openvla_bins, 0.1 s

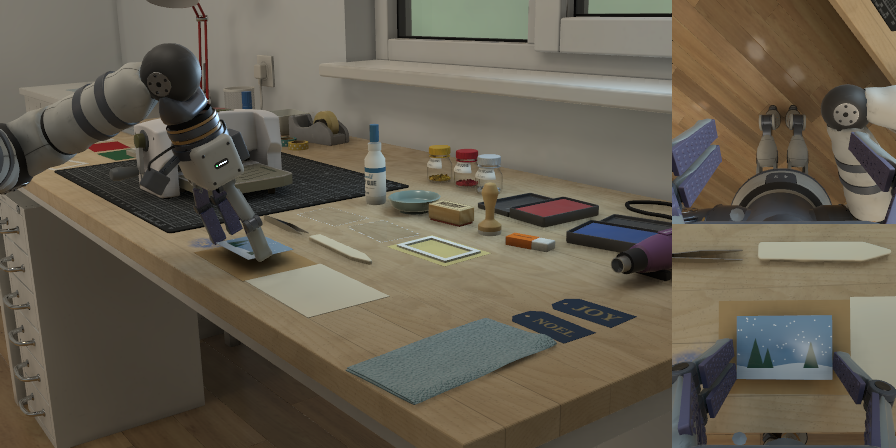R -118 21 1068, 31 84 44, 53 24 -82, 96. L -540 -220 1065, 4 96 26, 98 2 -20, 120. Camera 324, -4 -96 -26

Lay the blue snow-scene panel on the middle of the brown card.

128 128 129 128 128 128 203 128 128 128 128 128 128 255
